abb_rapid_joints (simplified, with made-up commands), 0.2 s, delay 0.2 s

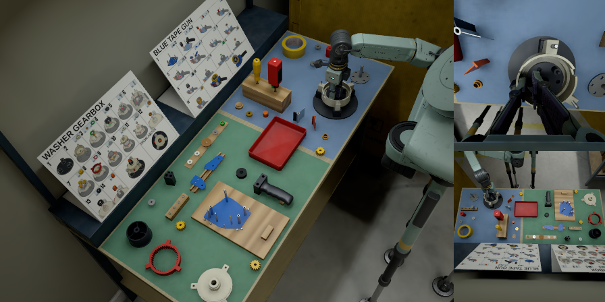R joints 93 108 -69 117 -64 99 27, 564 -187 80, 0 1 -100, 7 -100 -1, 9. Torso joints 570. Base. Camera 131 943 1343, 40 -44 -80, -82 -56 -10
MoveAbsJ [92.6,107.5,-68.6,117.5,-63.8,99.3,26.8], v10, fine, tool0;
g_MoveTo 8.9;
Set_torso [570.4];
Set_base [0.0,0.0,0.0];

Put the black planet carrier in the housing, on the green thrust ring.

MoveAbsJ [92.6,107.5,-68.8,117.7,-64.0,99.2,26.9], v10, fine, tool0;
g_MoveTo 19.1;
Set_base [0.0,0.2,0.0];
